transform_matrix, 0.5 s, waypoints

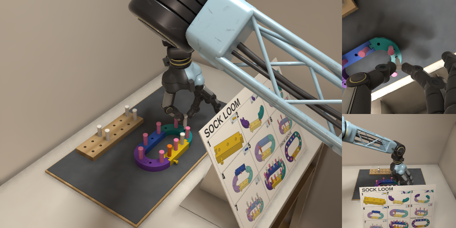R 728 -329 97, -6 -11 -99, -49 -86 12, 9, tips 0 -18 175, 30 95 177, 0 15 178, -30 95 176. Base. Camera 205 522 823, 45 -67 -59, -82 -57 2
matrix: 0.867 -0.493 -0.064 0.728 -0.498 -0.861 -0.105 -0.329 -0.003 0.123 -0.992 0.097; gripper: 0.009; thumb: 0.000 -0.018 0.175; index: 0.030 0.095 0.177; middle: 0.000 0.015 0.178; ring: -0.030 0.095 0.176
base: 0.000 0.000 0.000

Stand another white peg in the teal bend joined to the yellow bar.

matrix: 0.867 -0.495 -0.061 0.726 -0.498 -0.859 -0.118 -0.328 0.006 0.133 -0.991 0.086; gripper: 0.000; thumb: 0.000 -0.010 0.172; middle: 0.000 0.004 0.174; ring: -0.030 0.096 0.176
base: 0.001 0.000 0.001
